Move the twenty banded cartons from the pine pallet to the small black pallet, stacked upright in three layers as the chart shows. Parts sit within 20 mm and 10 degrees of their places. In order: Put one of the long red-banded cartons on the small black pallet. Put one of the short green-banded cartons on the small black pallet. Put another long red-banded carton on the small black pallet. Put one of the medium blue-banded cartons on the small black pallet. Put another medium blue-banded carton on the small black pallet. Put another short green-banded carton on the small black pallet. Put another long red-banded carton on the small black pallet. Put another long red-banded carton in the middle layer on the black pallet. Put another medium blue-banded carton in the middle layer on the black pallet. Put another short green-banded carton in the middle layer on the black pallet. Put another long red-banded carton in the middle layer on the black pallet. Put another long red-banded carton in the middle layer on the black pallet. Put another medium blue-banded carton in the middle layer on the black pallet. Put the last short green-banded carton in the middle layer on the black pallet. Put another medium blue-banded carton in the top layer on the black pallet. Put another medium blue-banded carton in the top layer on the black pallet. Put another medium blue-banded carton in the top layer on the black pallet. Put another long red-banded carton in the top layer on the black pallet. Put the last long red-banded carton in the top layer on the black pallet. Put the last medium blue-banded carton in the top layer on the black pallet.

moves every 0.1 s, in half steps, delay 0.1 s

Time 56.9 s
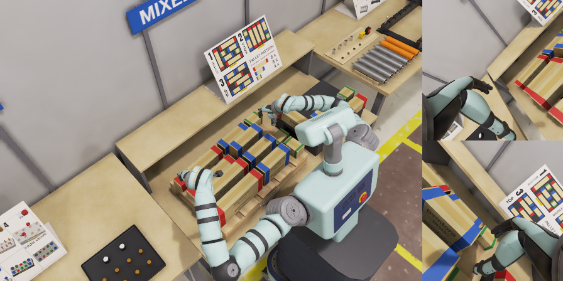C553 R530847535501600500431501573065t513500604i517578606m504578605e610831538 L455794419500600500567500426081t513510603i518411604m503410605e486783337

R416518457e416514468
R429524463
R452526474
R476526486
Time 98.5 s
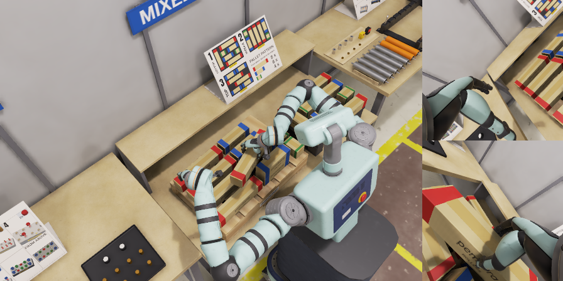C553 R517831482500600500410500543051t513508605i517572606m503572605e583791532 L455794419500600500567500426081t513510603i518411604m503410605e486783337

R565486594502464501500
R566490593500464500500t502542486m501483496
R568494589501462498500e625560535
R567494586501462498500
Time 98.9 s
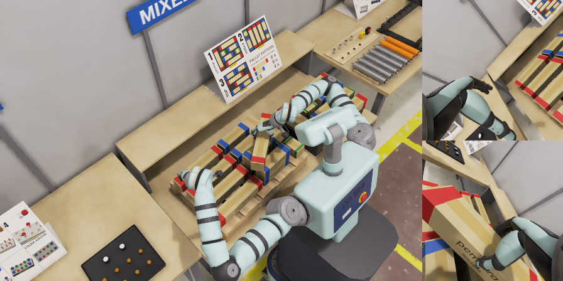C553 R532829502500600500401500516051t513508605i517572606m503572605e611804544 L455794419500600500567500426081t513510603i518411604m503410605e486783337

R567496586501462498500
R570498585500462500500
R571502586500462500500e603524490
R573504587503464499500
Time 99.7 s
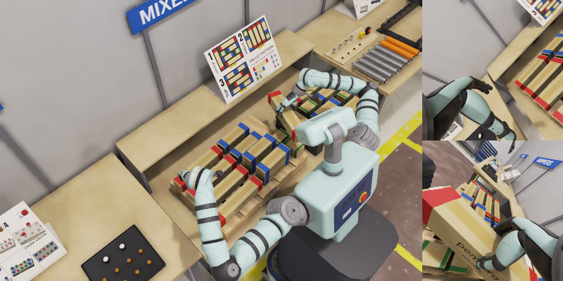C553 R563832539500600500408500460051t512508605i517572606m503572605e652811539 L455794419500600500567500426081t513510603i518411604m503410605e486783337

R579516579500468500500
R579518579501470498500
R578520576501474498500
R579522575501478498500
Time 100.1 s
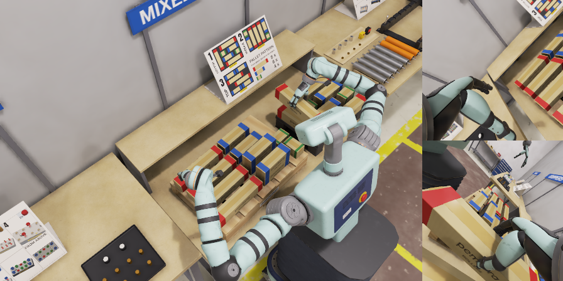C553 R580837556499600500420499441051t512508605i517572606m503572605e658812536 L455794419500600500567500426081t513510603i518411604m503410605e486783337

R580530573501484498500
R577542567501492498500
R567550555
R549556540
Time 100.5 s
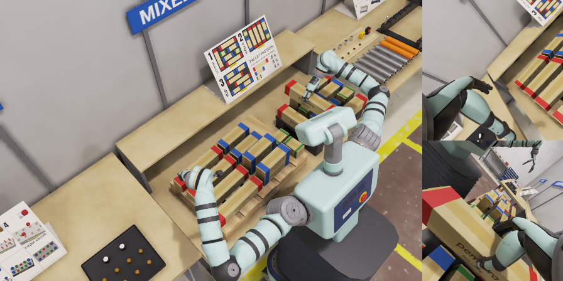C553 R597847570499600499424499435051t511508605i517572606m503572605e661814534 L455794419500600500567500426081t513510603i518411604m503410605e486783337

R531554524
R515544510
R506528501
R504510497
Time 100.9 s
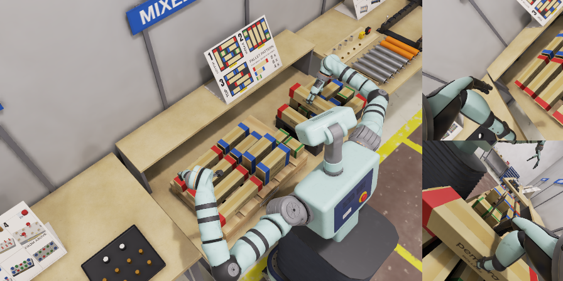C553 R601858574500600499424499435051t511508605i517572606m503572605e660819534 L455794419500600500567500426081t513510603i518411604m503410605e486783337

hold
hold
hold
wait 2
R498492495
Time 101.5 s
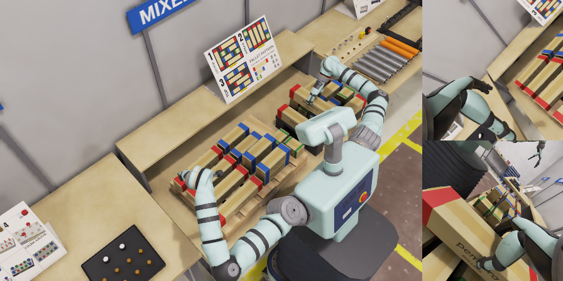C553 R601858574500600500424500435051t511508605i517572606m503572605e660819534 L455794419500600500567500426081t513510603i518411604m503410605e486783337

hold
hold
hold
R501510498500502500500
R499524497
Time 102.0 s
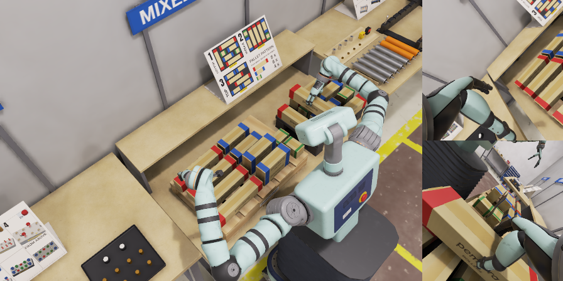C553 R601858573500600500424500435051t511508605i517572606m503572605e660820533 L455794419500600500567500426081t513510603i518411604m503410605e486783337

R499526497498502499500t505542486i500472494
R501522498
R501510498
hold
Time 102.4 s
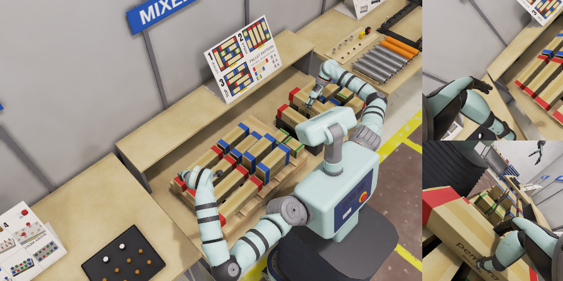C553 R601864573500600498423499436051t512508605i518572606m504572605e660823533 L455794419500600500567500426081t513510603i518411604m503410605e486783337

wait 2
R502498496t502523497i499486499m500491499
Rt499500500i500500501m500499500
R501496498t500499500i500501500m500501500
R501494498t500499500i500502500m500502500
R501492498t500499500i500502500m500502500
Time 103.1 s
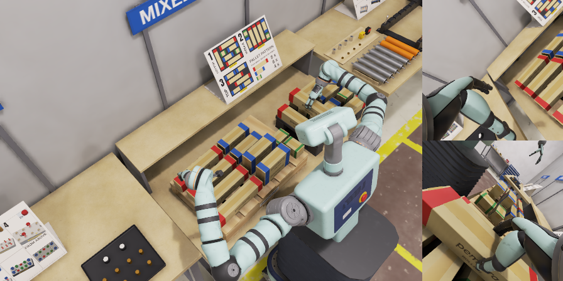C553 R601864573500600499423499436056t512505604i518574606m504574605e660823533 L455794419500600500567500426081t513510603i518411604m503410605e486783337

R501490498t500499500i500502500m500503500
R501482498t501491499i500508500m500508500
R500472496t501489499i500512499m500512500
R489454486500504500500t501492500i500509499m500509500
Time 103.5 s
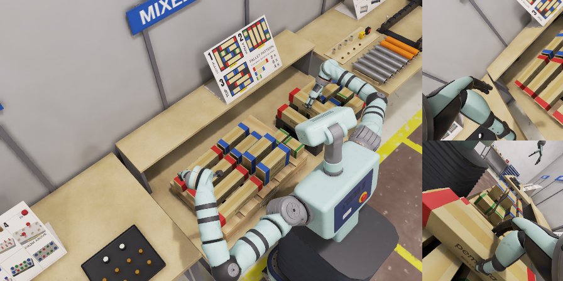C553 R600861573500600499423499436071t512498604i518582606m504582606e660821533 L455794419500600500567500426081t513510603i518411604m503410605e486783337

R475436474500510500500i500503499m500503499
R458434459500520500500t500501501i500498500m500498500
R442444445500528500500i500497500m500497500
R437456438500534500500
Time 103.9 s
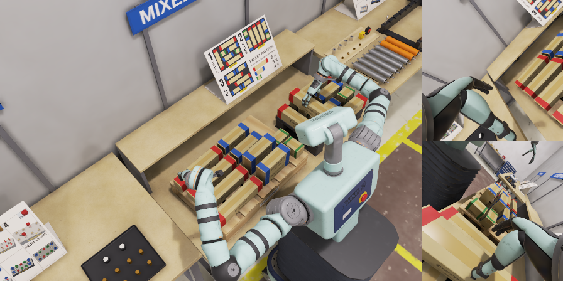C553 R591848565501600499415501447075t512495605i518583605m504584605e663814533 L455794419500600500567500426081t513510603i518411604m503410605e486783337

R439464439499536502500e505494498
R441468444501536503500
R443472448501536503500
R447476449499536502500
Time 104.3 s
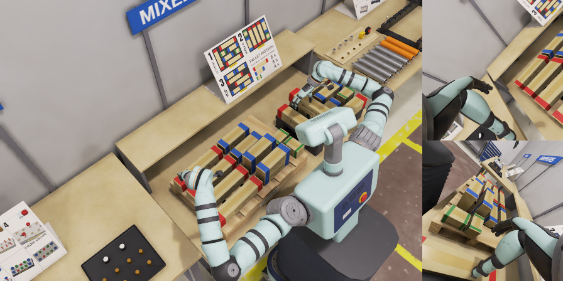C553 R579842555501600500405501469074t512496605i518582605m504583605e664811533 L455794419500600500567500426081t513510603i518411604m503410605e486783337

R449480450499536502500
R449484450501536503500
R450490453501534503500
R450494453499534502500
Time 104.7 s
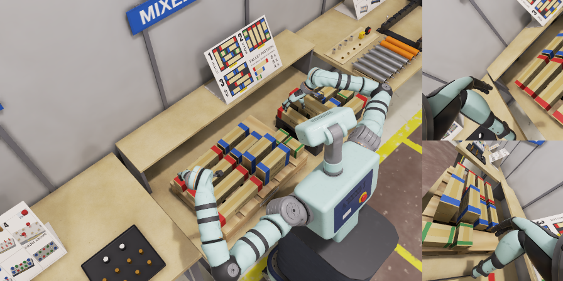C553 R567839544501600500400501496074t512496605i518582605m504583605e659808536 L455794419500600500567500426081t513510603i518411604m503410605e486783337

R450496453499536502500
R451498454501536503500
R452502452501536503500
R449508450499536502500
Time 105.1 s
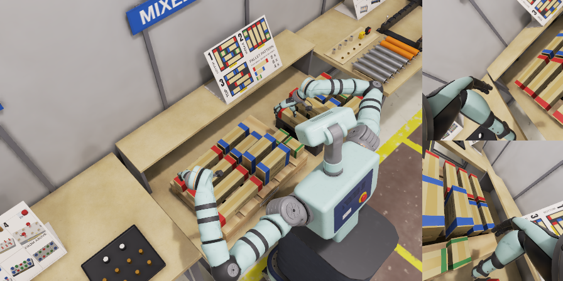C553 R554839533501600500404501527074t512496605i518582605m504583605e648809540 L455794419500600500567500426081t513510603i518411604m503410605e486783337

R447510449499536502500e411522519
R445514449502536501500e402522514
R443518448502536501500
R441522442501534503500
